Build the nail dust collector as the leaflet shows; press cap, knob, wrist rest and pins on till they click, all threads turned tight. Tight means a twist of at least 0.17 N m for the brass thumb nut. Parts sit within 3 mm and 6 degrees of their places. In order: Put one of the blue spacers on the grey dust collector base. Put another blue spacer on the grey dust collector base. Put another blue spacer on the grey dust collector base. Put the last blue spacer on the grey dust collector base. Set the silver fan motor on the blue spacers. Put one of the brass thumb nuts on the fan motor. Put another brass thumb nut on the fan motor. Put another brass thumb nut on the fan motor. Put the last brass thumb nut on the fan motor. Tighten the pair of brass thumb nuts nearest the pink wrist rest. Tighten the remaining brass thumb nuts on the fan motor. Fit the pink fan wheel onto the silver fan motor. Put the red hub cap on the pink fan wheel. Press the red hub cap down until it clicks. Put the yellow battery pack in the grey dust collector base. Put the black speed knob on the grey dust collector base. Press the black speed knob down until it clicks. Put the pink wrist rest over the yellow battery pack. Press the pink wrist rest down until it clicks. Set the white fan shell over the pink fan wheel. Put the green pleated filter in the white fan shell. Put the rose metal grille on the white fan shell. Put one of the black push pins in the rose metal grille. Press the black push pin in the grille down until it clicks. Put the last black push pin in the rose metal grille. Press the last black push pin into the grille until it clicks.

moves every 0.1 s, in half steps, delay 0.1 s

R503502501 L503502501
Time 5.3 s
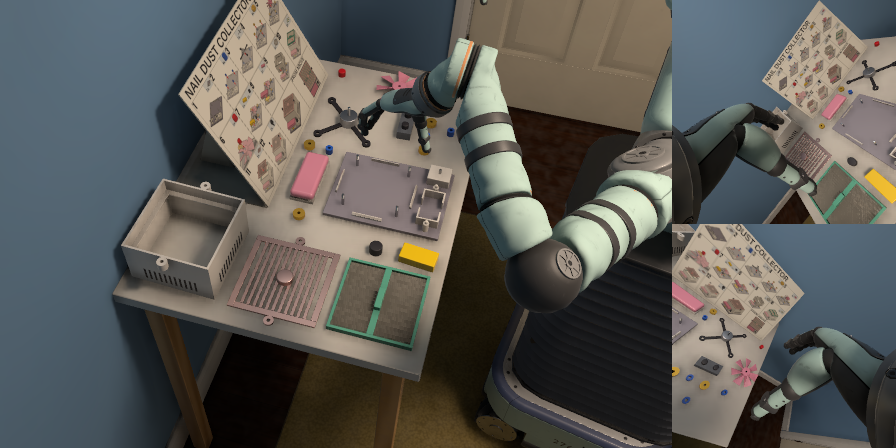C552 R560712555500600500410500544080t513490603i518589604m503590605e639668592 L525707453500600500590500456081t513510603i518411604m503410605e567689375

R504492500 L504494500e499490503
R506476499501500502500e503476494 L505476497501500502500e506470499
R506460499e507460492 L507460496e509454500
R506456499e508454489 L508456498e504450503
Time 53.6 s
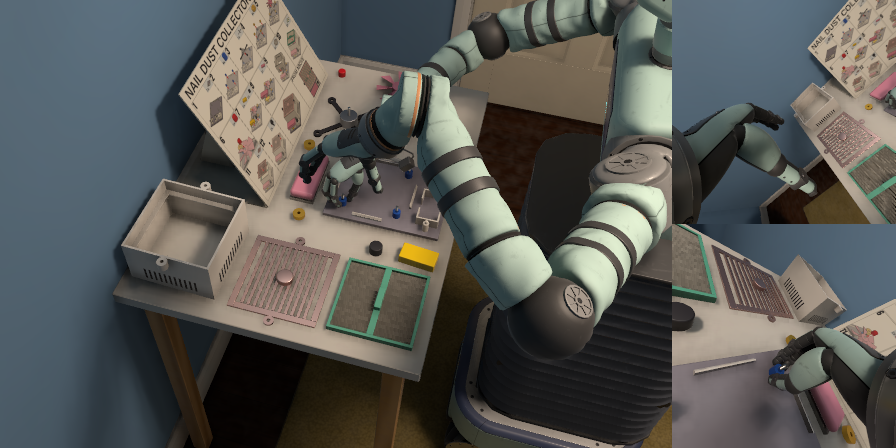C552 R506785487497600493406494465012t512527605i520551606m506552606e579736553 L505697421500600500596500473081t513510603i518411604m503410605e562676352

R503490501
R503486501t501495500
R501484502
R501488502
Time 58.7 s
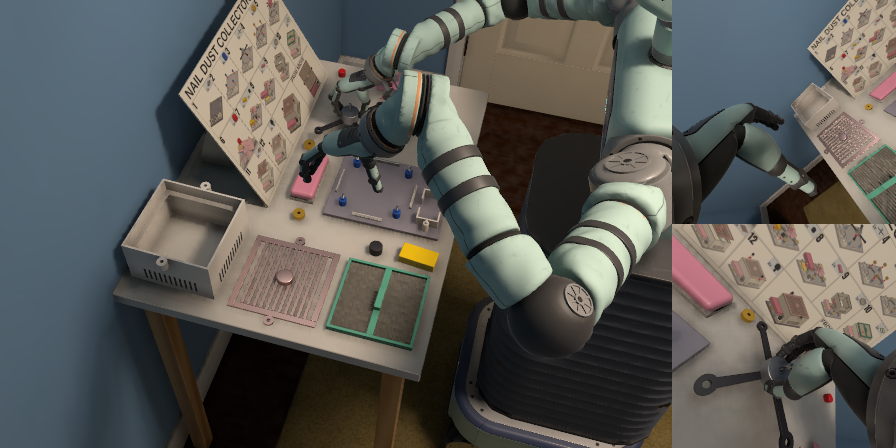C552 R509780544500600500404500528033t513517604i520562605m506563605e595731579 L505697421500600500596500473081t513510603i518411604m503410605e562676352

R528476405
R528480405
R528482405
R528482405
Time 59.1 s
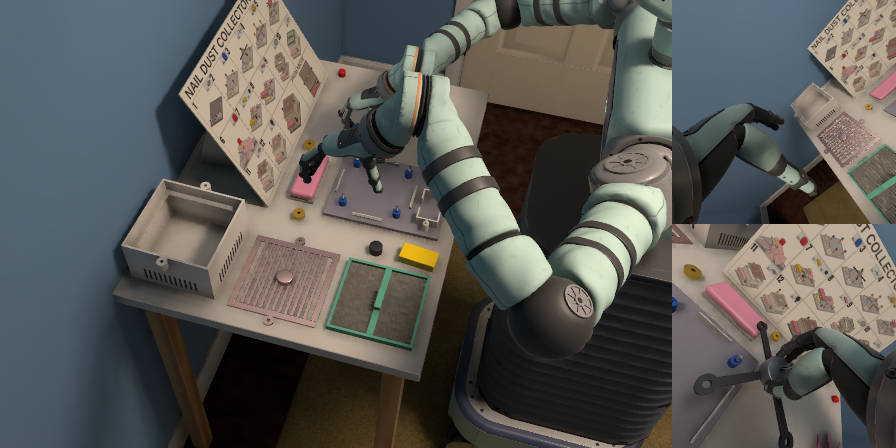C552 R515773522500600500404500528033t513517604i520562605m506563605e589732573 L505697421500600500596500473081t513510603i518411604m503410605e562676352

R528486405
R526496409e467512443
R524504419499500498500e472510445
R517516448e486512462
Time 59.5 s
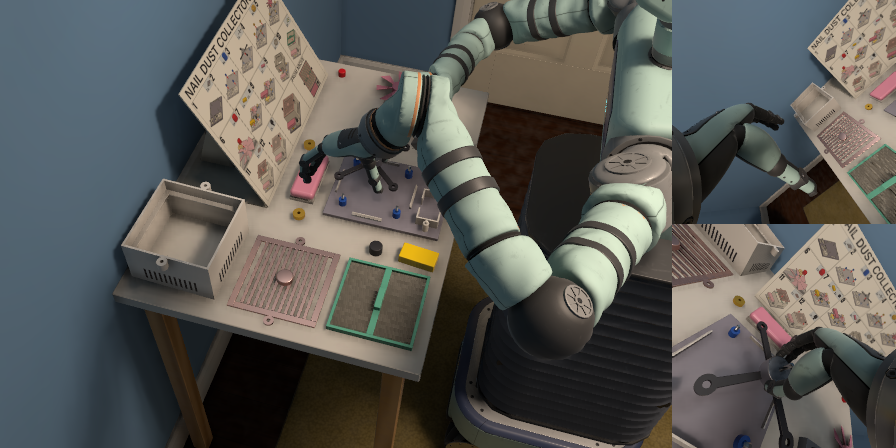C552 R521771501500600500404500528033t513517604i520562605m506563605e582736561 L505697421500600500596500473081t513510603i518411604m503410605e562676352

R510522476e497510481
R505516493e501504493
Re499498498
Rt502516496
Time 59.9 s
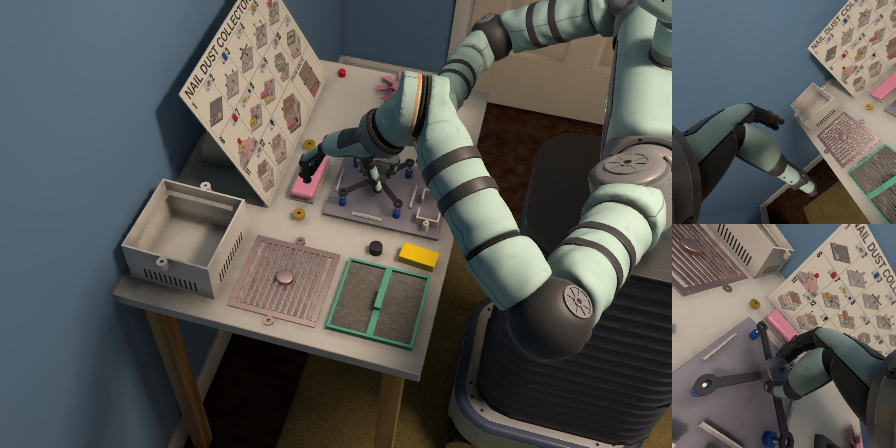C552 R522774496501600500404501528033t513517604i520562605m506563605e581739555 L505697421500600500596500473081t513510603i518411604m503410605e562676352

hold
hold
hold
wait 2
R504502503498502501500
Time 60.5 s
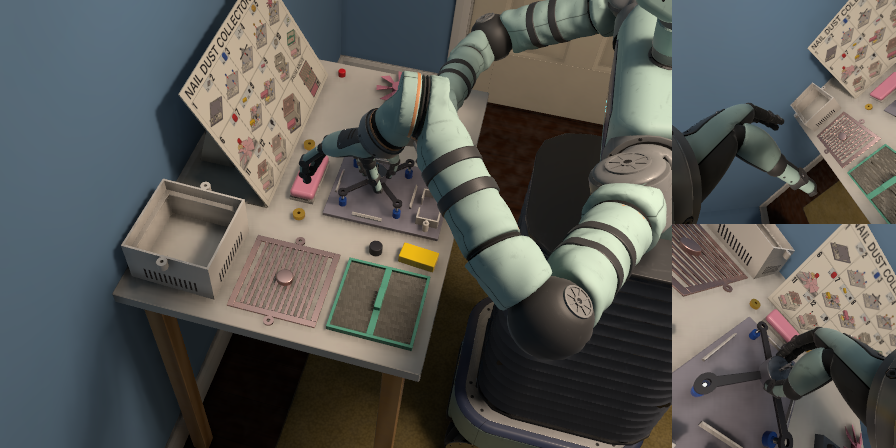C552 R522774496501600500404501528033t513518604i520563606m506563605e581738555 L505697421500600500596500473081t513510603i518411604m503410605e562676352

R504502503497502504500
R504504503496502505500
R501508502
R501510502
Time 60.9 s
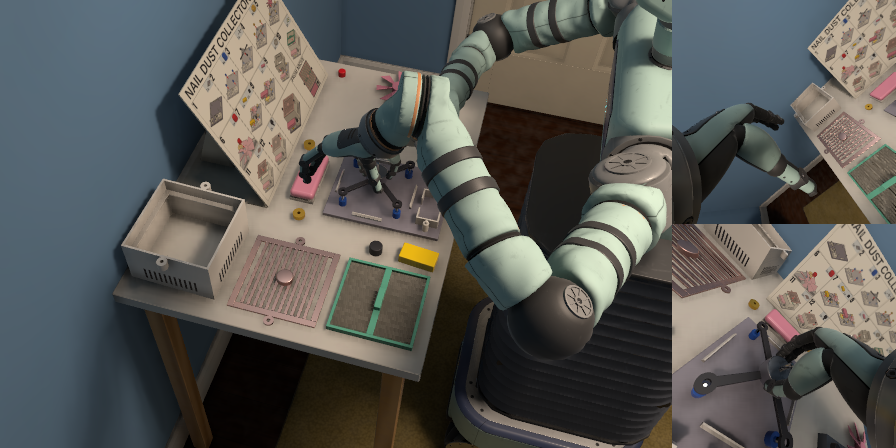C552 R523775496499600498404499529033t513518604i520563606m506563605e582739556 L505697421500600500596500473081t513510603i518411604m503410605e562676352

R503512501
R503512501
R503512501
R503512501
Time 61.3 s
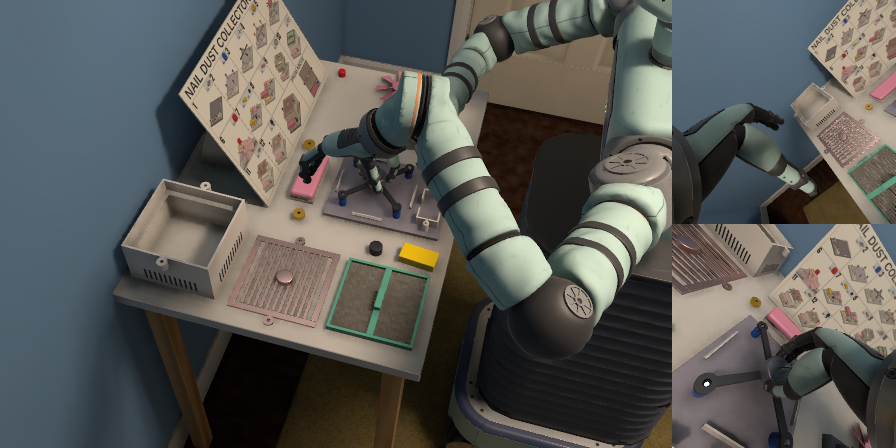C552 R523777496498600497404499529033t513518604i520563606m506563605e583740556 L505697421500600500596500473081t513510603i518411604m503410605e562676352

R501512502
R501512502
R503510501
hold
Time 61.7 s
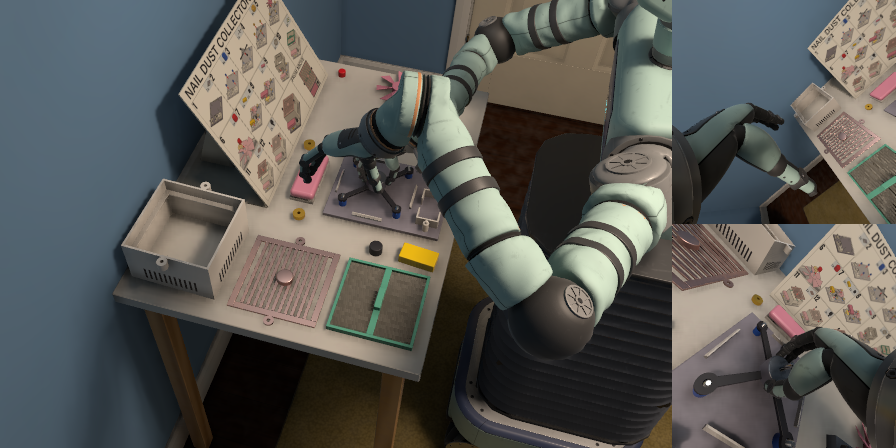C552 R522779496498600497404499529033t513518604i520563606m506563605e583741555 L505697421500600500596500473081t513510603i518411604m503410605e562676352

hold
hold
R501508502500498500500
R501508502500496500500
R503508501
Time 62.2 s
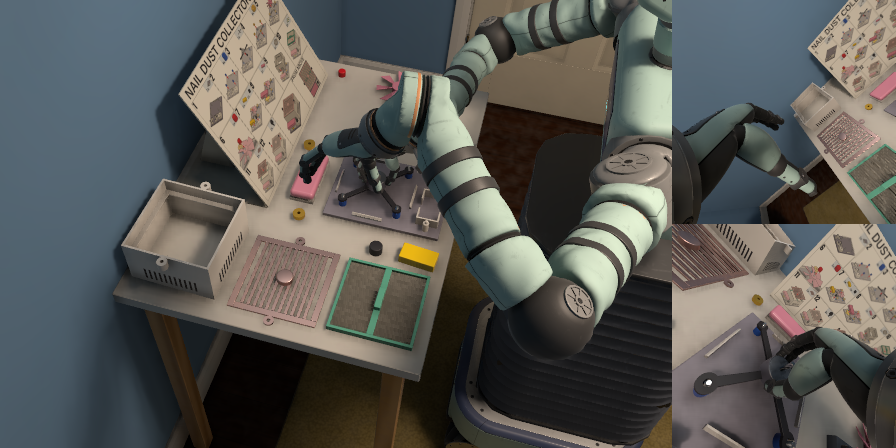C552 R522779496498600497404499529033t513518604i520562605m506563605e583741556 L505697421500600500596500473081t513510603i518411604m503410605e562676352

hold
R504508500500504500500
R505508502500506500500
R504508503
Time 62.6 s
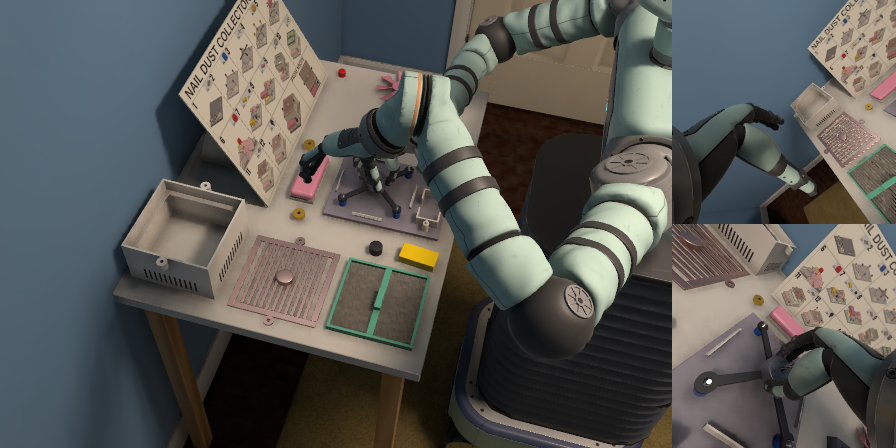C552 R522779496498600498404499529033t513518604i520562605m506563605e583741555 L505697421500600500596500473081t513510603i518411604m503410605e562676352

hold
hold
R501504502500498500500
hold
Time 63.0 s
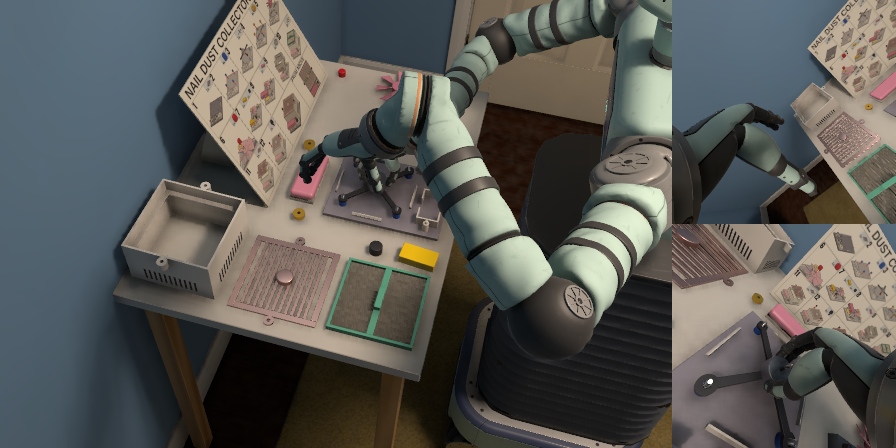C552 R523780496498600498404499530033t513517604i520562605m506563605e583741555 L505697421500600500596500473081t513510603i518411604m503410605e562676352

hold
R501502502t502514497m500493498
Rt501507499i499496499m500497499
Rt500499500i500501500m500501500
hold
R503500501t500499500i500502500m500502500
R503498501t500499500i500502500m500502500
R503490501t500497500i500504500m500504500
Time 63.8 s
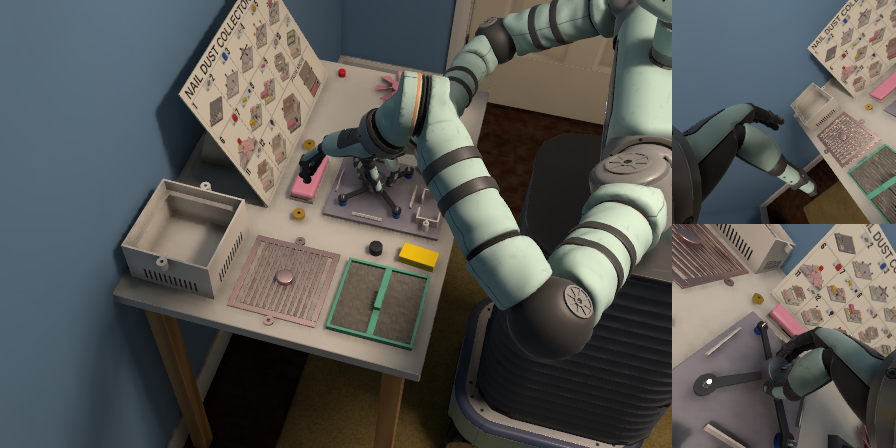C552 R522780496498600498404499529036t513515604i520563605m506564605e583741555 L505697421500600500596500473081t513510603i518411604m503410605e562676352

R503480501t500494500i500506500m500505500
R503468501i500505500m500503501
R501460502e486480503
R501466502
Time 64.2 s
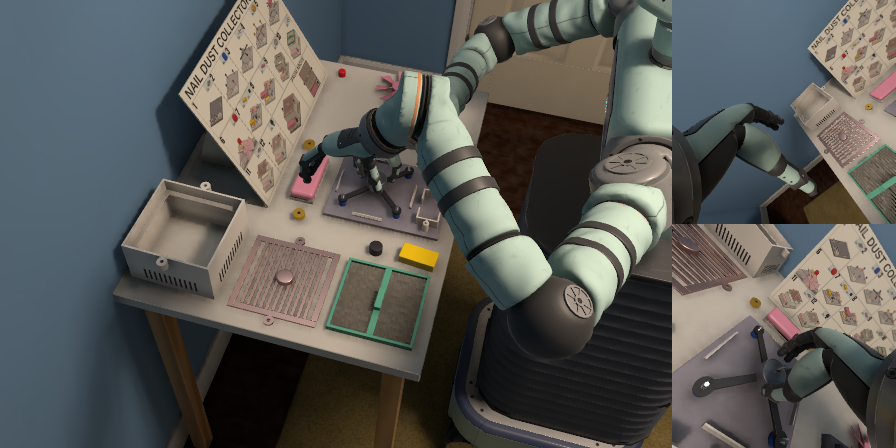C552 R523775496498600498404499529046t513511604i520569605m506569605e582740556 L505697421500600500596500473081t513510603i518411604m503410605e562676352

R501478502t499499500
R503490501
hold
hold
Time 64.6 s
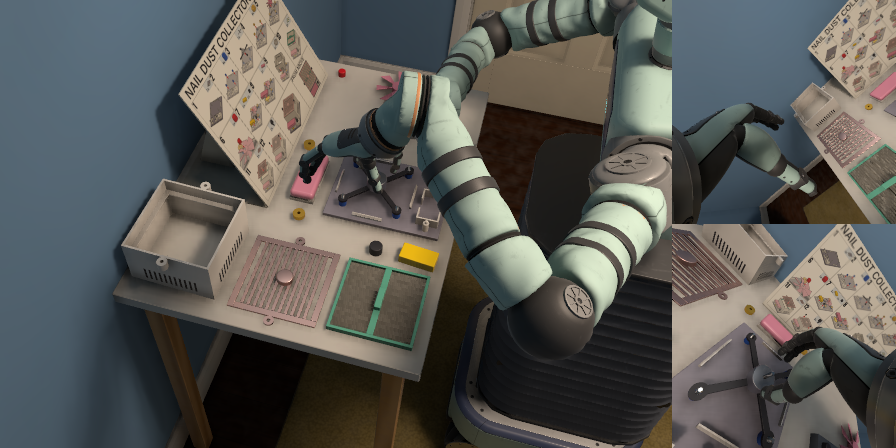C552 R522770496498600498404499529048t513509604i520570605m506569605e581738556 L505697421500600500596500473081t513510603i518411604m503410605e562676352

hold
R515504515502494499500t500506500i500495500m500495500
R529508532502488499500
R547512552500478500500i500495500m500495500
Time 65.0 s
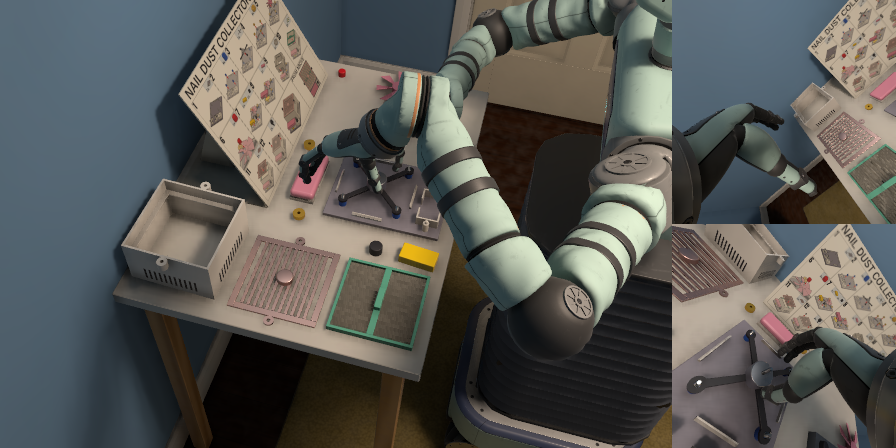C552 R524770497499600498404499527047t512509604i520569605m506569606e582738557 L505697421500600500596500473081t513510603i518411604m503410605e562676352

R561514570502472499500t500502500i499499500m500499500
R569516576502470499500t501507499i499496499m500496499
R569518576502468499500t500501500i500499500m500499500
R565520574502468499500t500506499i500496499m500496499e580458584
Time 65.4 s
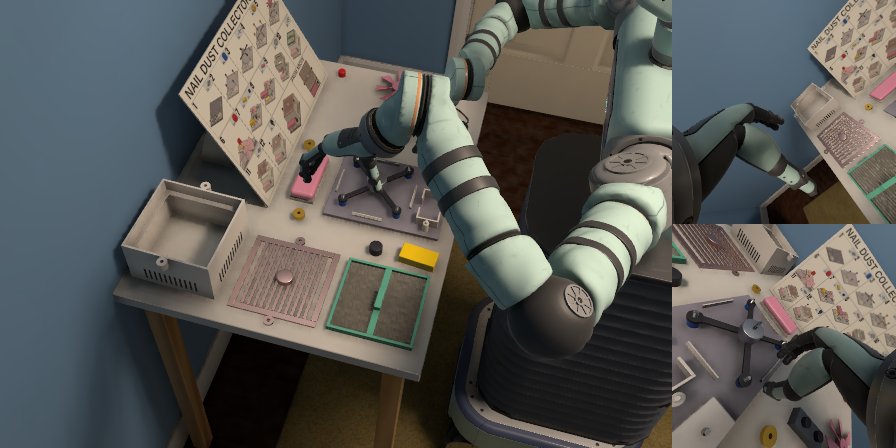C552 R537773513499600499400499505034t513516604i520564605m506563605e595736575 L505697421500600500596500473081t513510603i518411604m503410605e562676352

R559522566501472497500t500498500i501500500m500501500
R541524546501480497500
R523522526502488499500t500497501i500501501
R510514510
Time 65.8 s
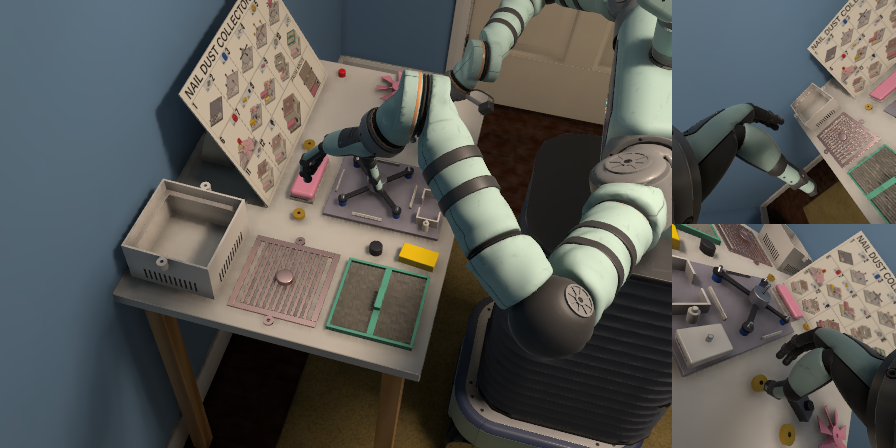C552 R548777525500600500401500487034t513516604i520563605m506563605e611729590 L505697421500600500596500473081t513510603i518411604m503410605e562677352

hold
hold
hold
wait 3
R503524501500498500500
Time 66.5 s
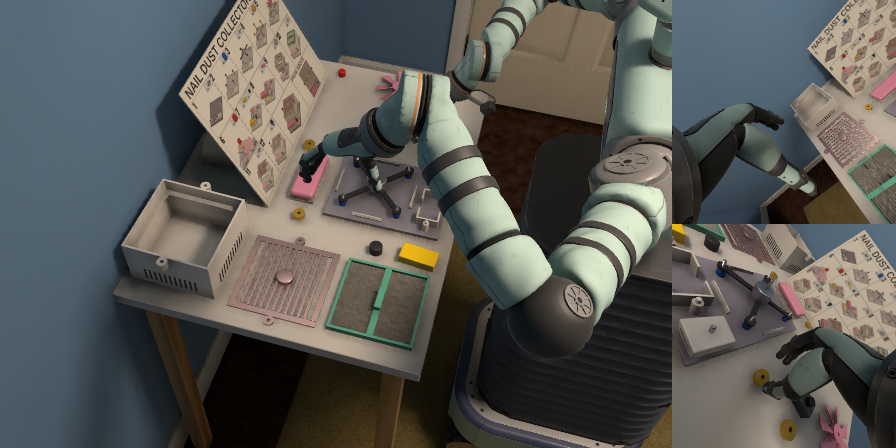C552 R548778525500600500401500486035t513515605i520563606m506563605e613729591 L505697421500600500596500473081t513510603i518411604m503410605e562677352

R503546501t500503500i500497500m500498501
R503546501498500501500t500504499i500497499m500499500
R502534499t500509498i500495499m500496499
R502520499t500502500i500498500m500499500
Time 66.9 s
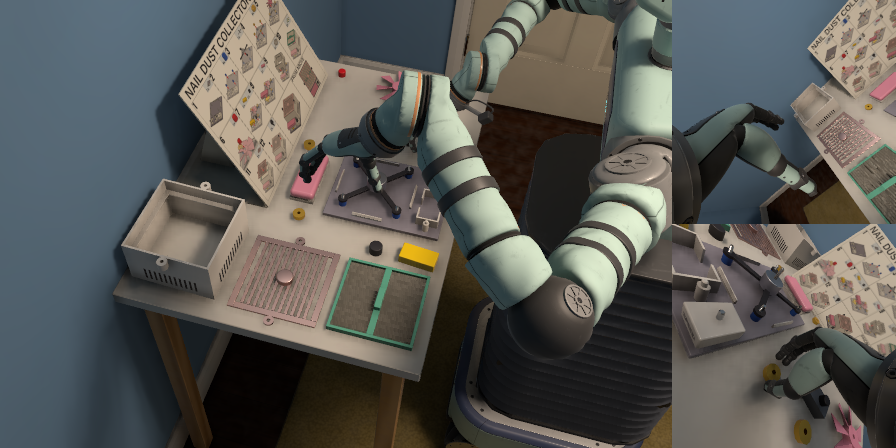C552 R549785525500600500401500485032t513517605i520561606m506562606e615732589 L505697421500600500596500473081t513510603i518411604m503410605e562677352

Rt500505499i500497499m500497499
Rt500497501i500501501m500500501
Rt500500501i500498500m500498500
Rt500502501i500497501m500496501
Rt500504500i500495500m500495500
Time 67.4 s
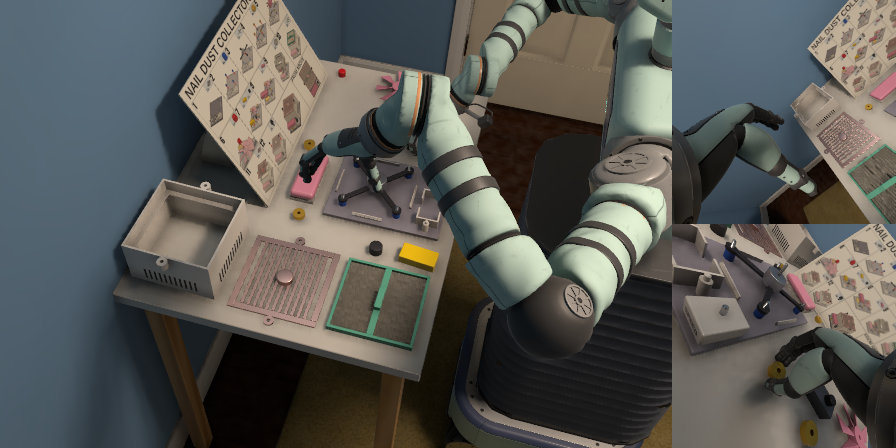C552 R549788525500600500401500485026t513520605i520558605m506560605e615734589 L505697421500600500596500473081t513510603i518411604m503410605e562677352

Rt500505500i500495500m500495500
Rt500505500i500494500m500494500
Rt500501500i500498500m500499500
Rt500507498i499497499m500497499
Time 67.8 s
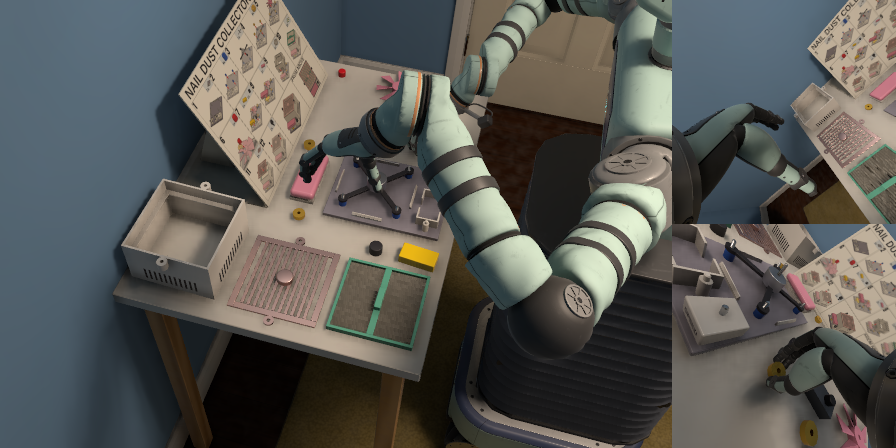C552 R549788525500600500401500485019t513523605i520553606m506555606e615734589 L505697421500600500596500473081t513510603i518411604m503410605e562677352

Rt501513496i499495498m499495497
Rt502516495i499493498m499493497
Ri499493497
Rt501515495i499492497m500492497
